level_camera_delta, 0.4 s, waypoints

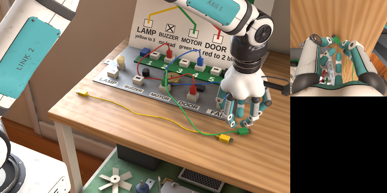R 199 709 801, 0 100 0, -99 0 -12, 35, tips 0 -33 147, 15 -5 147, 14 18 147, -13 18 147, -16 -5 147. Base. Camera 1583, -3 62 78, 100 4 0

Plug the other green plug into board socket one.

R499534500500499500501t500500500i500500500m500501500r500500500l499500500 B500500500
